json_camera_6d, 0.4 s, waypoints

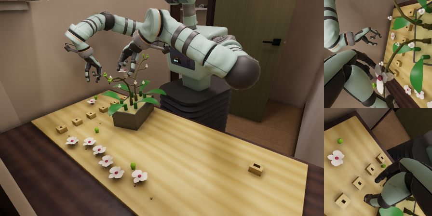R -328 -132 848, -15 98 15, 60 -3 80, 17, tips 13 19 105, 12 61 105, 6 36 62. L -137 -130 638, -39 91 12, 66 36 -66, 42, tips 13 -2 99, 13 -77 100, 5 -36 63. Base. Camera 474, -3 -87 -49
{"right": {"position": [-0.328, -0.132, 0.848], "rotation": [-0.786, -0.207, 0.583, 0.600, -0.028, 0.799], "gripper": 0.017, "thumb": [0.013, 0.019, 0.105], "index": [0.012, 0.061, 0.105], "middle": [0.006, 0.036, 0.062]}, "left": {"position": [-0.137, -0.130, 0.638], "rotation": [0.648, 0.177, 0.741, 0.656, 0.365, -0.661], "gripper": 0.042, "thumb": [0.013, -0.002, 0.099], "index": [0.013, -0.077, 0.100], "middle": [0.005, -0.036, 0.063]}, "base": [0.000, 0.000, 0.000]}

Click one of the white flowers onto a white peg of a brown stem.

{"right": {"position": [-0.328, -0.132, 0.848], "rotation": [-0.786, -0.207, 0.583, 0.600, -0.028, 0.799], "gripper": 0.018, "thumb": [0.013, 0.018, 0.105], "index": [0.012, 0.061, 0.105], "middle": [0.006, 0.036, 0.062]}, "left": {"position": [-0.137, -0.121, 0.643], "rotation": [0.649, 0.176, 0.740, 0.655, 0.365, -0.661], "gripper": 0.030, "thumb": [0.013, -0.012, 0.091], "index": [0.013, -0.066, 0.091], "middle": [0.005, -0.036, 0.063]}, "base": [0.000, 0.000, 0.000]}
